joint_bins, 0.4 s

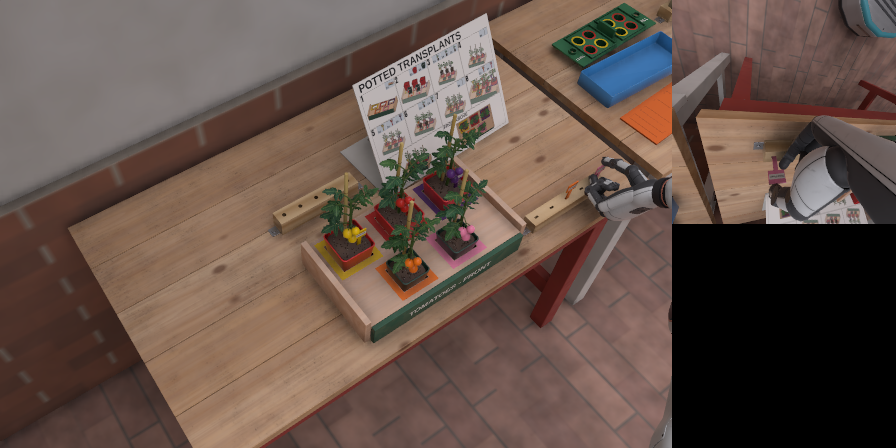R joints 47 84 32 37 63 107, 799 -517 854, 98 -8 -20, -15 46 -88, 15, tips 22 40 176, 22 91 177, 9 62 102, -14 57 92, -30 56 83. Torso joints 595. Base. Camera 56 461 2119, 54 -21 -82, -37 -93 0

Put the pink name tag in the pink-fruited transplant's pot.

129 136 112 122 134 133 26 128 124 129 129 123 129 127 129 132 128 128 131 127 128 131 128 128 128 128
